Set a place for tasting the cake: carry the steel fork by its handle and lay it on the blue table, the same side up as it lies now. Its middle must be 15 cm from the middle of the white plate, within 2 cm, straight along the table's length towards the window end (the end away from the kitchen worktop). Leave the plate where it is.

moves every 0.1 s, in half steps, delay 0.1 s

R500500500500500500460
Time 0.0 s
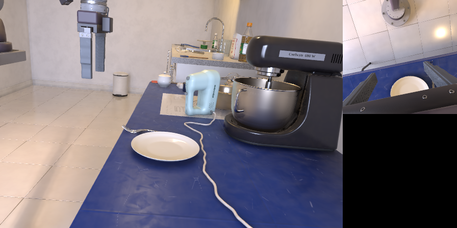C517 R451530424500600500500500600110e415414436

R512506511500500497460
R529516528500500493460
R550528547500500486460
R565538563501500481460
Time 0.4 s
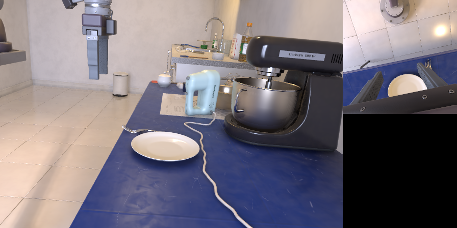C517 R455532428503600500500500600071e417415437

R577544571501500478464
R583548576500500476500
R582550575500500476500
R582554575502500477500
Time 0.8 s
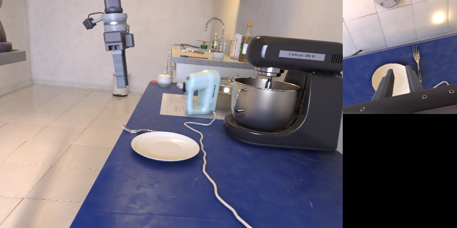C517 R470541442517598500500500600029e425421448

R579558568501500478500
R575562560501500478500
R562562544500500483500
R545558527501500488500
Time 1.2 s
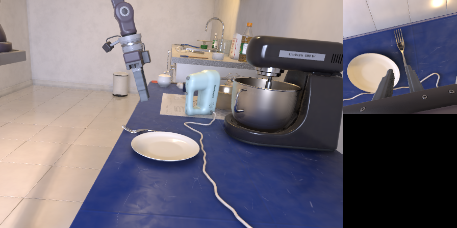C517 R485553455531595500500500600029e434434462

R528542512
R512520504
hold
R500500500
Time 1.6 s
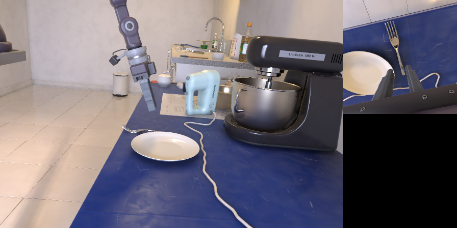C517 R490560457534594500500500600029e438443466

hold
R503506500500500500496
R509522501
R516542502
R522558501
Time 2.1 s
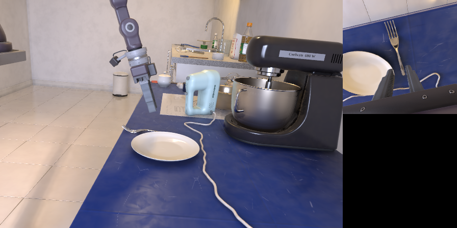C517 R491562457534594500500500600029e439445466

R526566498
R523562499
R520552499
R514538500
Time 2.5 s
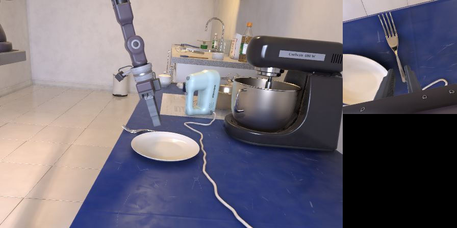C517 R495574457534594500500500600025e445456467

R512528501
hold
R503504500
hold
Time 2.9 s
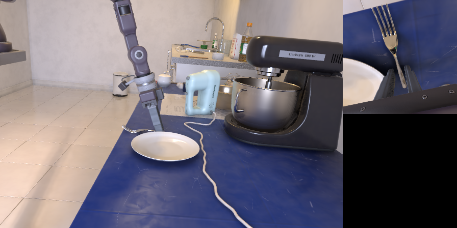C517 R498580457534594500500500600025e448463467

hold
R500500500500500500475
hold
hold
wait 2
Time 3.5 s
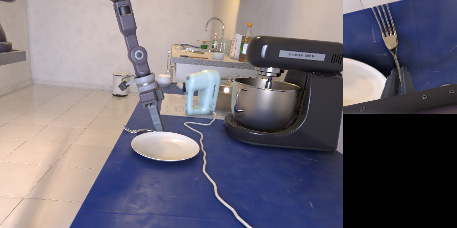C517 R498580457534594500500500600008e448463467

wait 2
R500492500
R500480500
R500464497
R499454494
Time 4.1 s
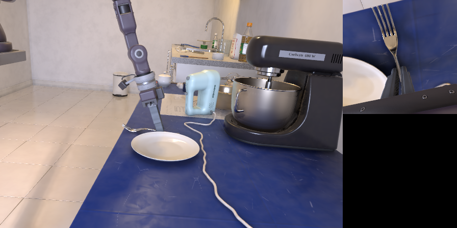C517 R498579457534594500500500600008e447461467

R501452491
R503456490
R503470492500500500500
hold
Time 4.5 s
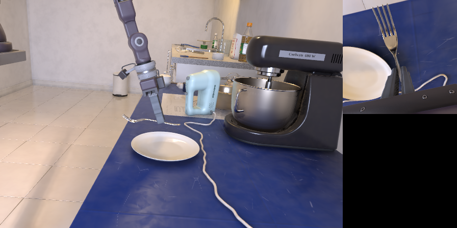C517 R498569456534594500500500600008e445453464

hold
hold
R504496473
R509492445500502500500
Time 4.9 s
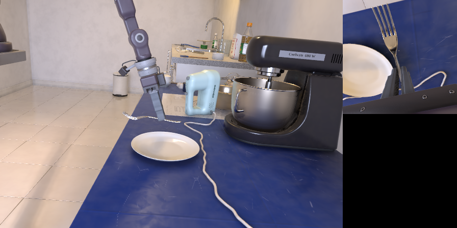C517 R498568455534594500500500600008e444452464

R516488418
R519488403500502500500
R521490390500504500500
R522494386
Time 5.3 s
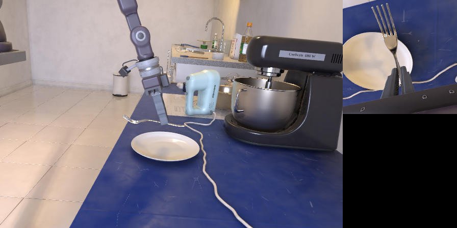C517 R502566438534594500501500600008e447450451

R523498384498504499500
R522500386498504499500
R522502386500504500500
R522502386500504500500
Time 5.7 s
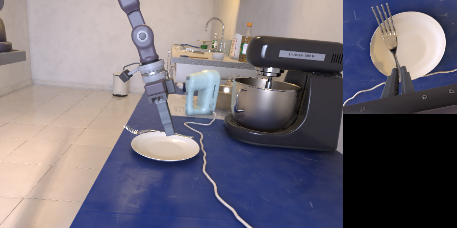C517 R506565415534594499504500600008e449451431

R522506389
R520514399498504499500
R516530418
R512546442
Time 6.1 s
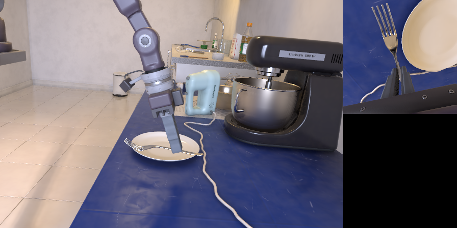C517 R511567394534594498506500600008e448458412

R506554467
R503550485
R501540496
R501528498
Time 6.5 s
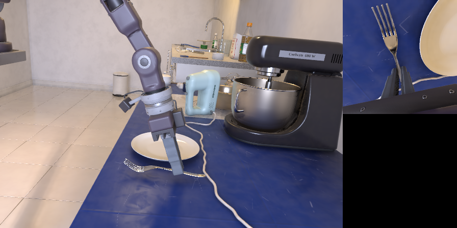C517 R512577387534594498506500600008e449468406

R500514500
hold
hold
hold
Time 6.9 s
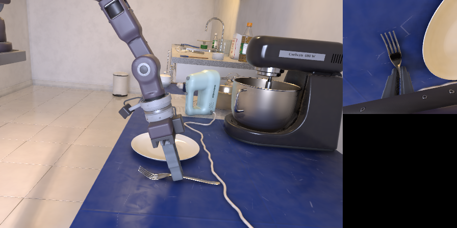C517 R512580387534594497507500600006e450471406

hold
R500500500500500500534
hold
hold
hold
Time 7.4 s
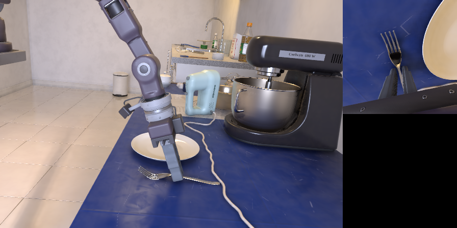C517 R512580387534594497507500600025e450471406

hold
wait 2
R517500497500502500500
R538500495500504500500
R543500494
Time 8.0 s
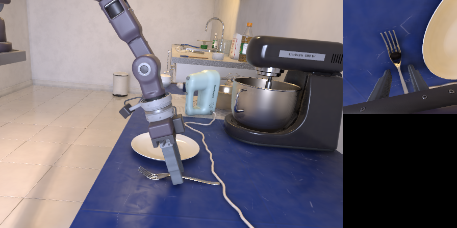C517 R513580387534594497507500600040e450472406

R535500495500502500500
R522500496500502500500
hold
hold
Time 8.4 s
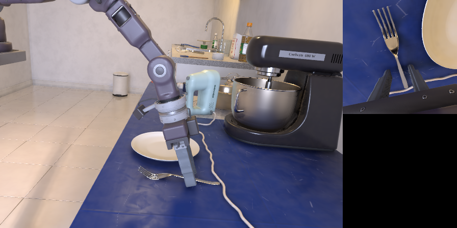C517 R520580386534594497509500600040e451479406

hold
R500500500500500500460
hold
hold
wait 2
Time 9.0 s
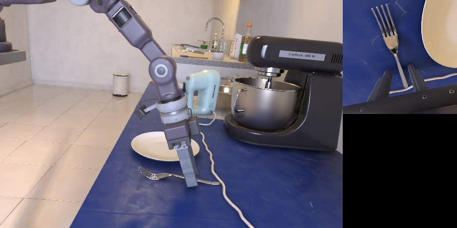C517 R520580386534594497509500600039e451479406

hold
hold
hold
R499496502
R494482501
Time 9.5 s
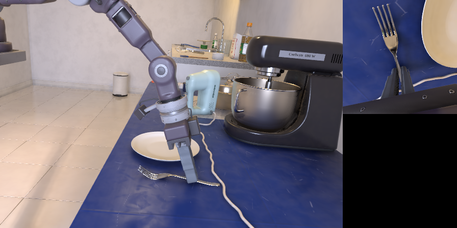C517 R520580386534594497509500600008e451479406

R486474502500498500500
R471478506
R460490508500498500500
R464506506500498500500
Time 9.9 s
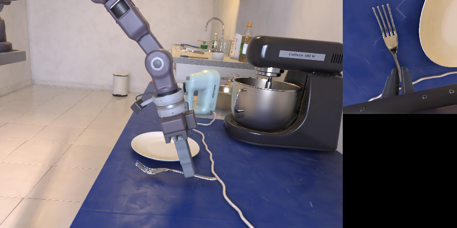C517 R517576387534594497508500600008e450473406

R475518504
R487522501502498501500
R494518501
hold
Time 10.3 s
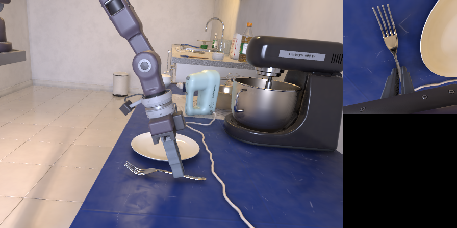C517 R512579388534594498507500600008e450470406

hold
hold
R500500500500500500532
hold
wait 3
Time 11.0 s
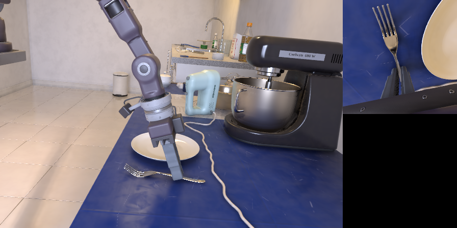C517 R512580388534594498507500600008e450471406

hold
hold
hold
R497492500
R490476500
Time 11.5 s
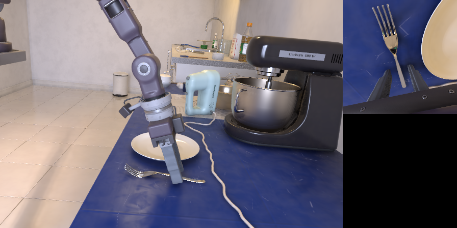C517 R512580388534594498507500600040e450471406

R483454500
R476430500
R470416501
R469412502
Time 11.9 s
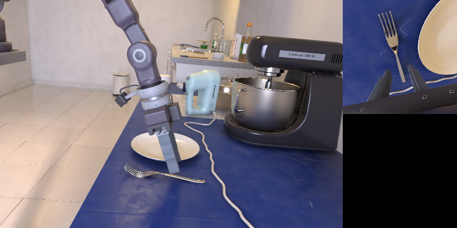C517 R509571388535594498507500600040e447462406

R470418504
R475432504
R480450503
R490474500
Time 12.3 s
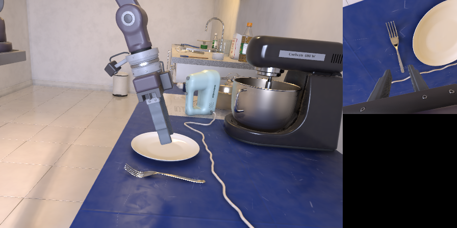C517 R503555388535594498507500600040e441446407

hold
hold
hold
hold
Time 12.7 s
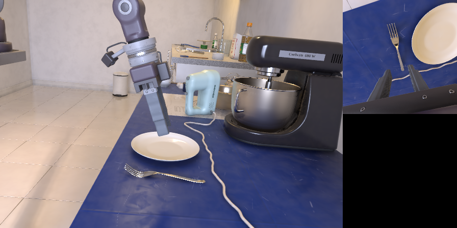C517 R501552388534594498507500600040e439443407

hold
hold
hold
hold
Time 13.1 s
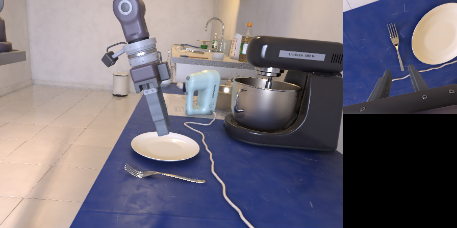C517 R501552388534594498507500600040e439444407

hold
hold
hold
hold
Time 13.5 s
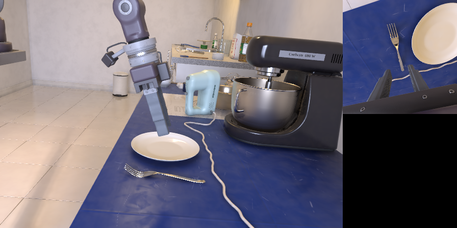C517 R501552388534594498507500600040e439444407

done
